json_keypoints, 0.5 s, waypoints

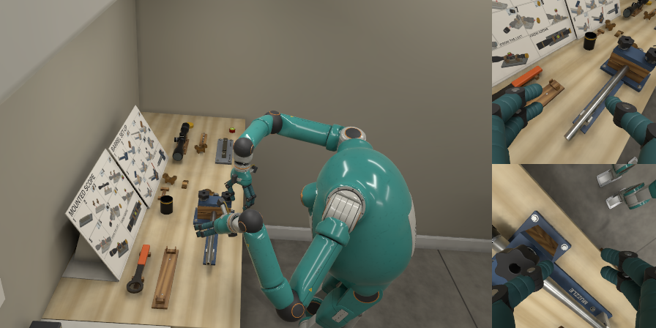R 422 51 123, 0 -1 -100, -91 42 -1, 53, tips 0 -32 144, 12 38 146, -12 39 146. L 445 326 199, 67 -47 -57, -58 -82 0, 72, tips 0 45 145, 12 -44 147, -12 -44 146. Base. Camera 53 1556 1186, 20 -84 -50, -96 -27 7
{"right": {"points": [421.6, 52.3, 243.2, 455.1, 35.9, 123.4, 388.7, 67.1, 123.0], "thumb": [0.0, -31.9, 144.1], "index": [11.5, 38.3, 146.1], "middle": [-11.5, 38.7, 146.2]}, "left": {"points": [365.1, 382.9, 268.1, 419.1, 289.0, 199.2, 471.8, 363.9, 199.3], "thumb": [0.0, 44.8, 145.2], "index": [11.5, -43.8, 146.7], "middle": [-11.5, -44.0, 146.2]}, "base": [0.0, 0.0, 0.000]}

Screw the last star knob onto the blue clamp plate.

{"right": {"points": [464.7, 47.0, 242.6, 503.1, 29.1, 122.8, 427.0, 64.0, 122.5], "thumb": [0.0, -42.8, 145.8], "index": [11.5, 38.6, 146.1], "middle": [-11.5, 39.1, 146.3]}, "left": {"points": [365.6, 381.9, 268.4, 419.4, 287.7, 199.4, 472.6, 363.2, 199.5], "thumb": [0.0, 45.5, 145.1], "index": [11.5, -44.1, 146.7], "middle": [-11.5, -44.1, 146.1]}}
